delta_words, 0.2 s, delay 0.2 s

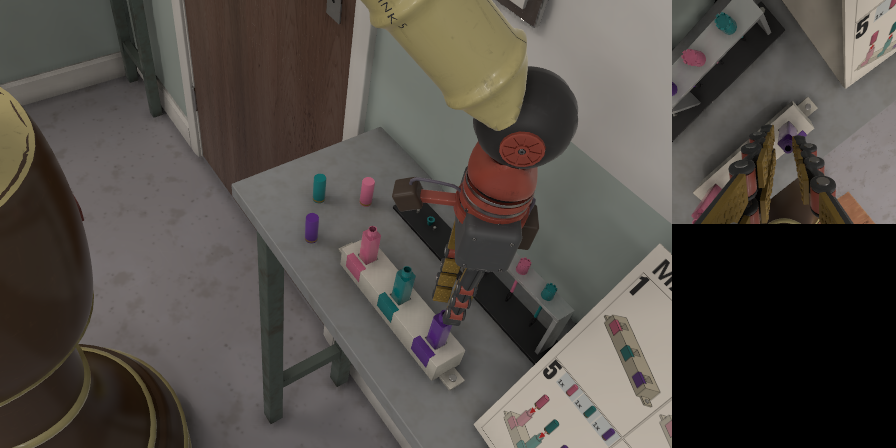R 176 611 418, 0 100 2, -12 2 -99, 19. Base. Camera 729, 5 76 65, 100 -7 0

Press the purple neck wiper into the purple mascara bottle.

R down 6 near 4 tipaway 0 open 1 B500500500
